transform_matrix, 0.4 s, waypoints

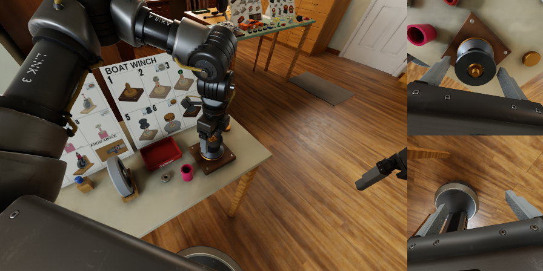R 392 -324 939, 0 0 -100, 0 -100 0, 110. L 474 107 870, 0 0 -100, 97 -24 0, 90. Base. Head 18 48. Camera 125 24 1287, 64 21 -74, 31 -95 0
right matrix: 1.000 0.000 -0.001 0.392 0.000 -1.000 0.000 -0.324 -0.001 0.000 -1.000 0.939; gripper: 0.110
left matrix: 0.242 0.970 0.000 0.474 0.970 -0.242 0.000 0.107 0.000 0.000 -1.000 0.870; gripper: 0.090
base: 0.000 0.000 0.000
head: 0.314 0.838

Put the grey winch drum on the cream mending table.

left matrix: 0.243 0.970 0.001 0.474 0.970 -0.243 0.001 0.107 0.002 0.001 -1.000 0.870; gripper: 0.062
head: 0.312 0.838
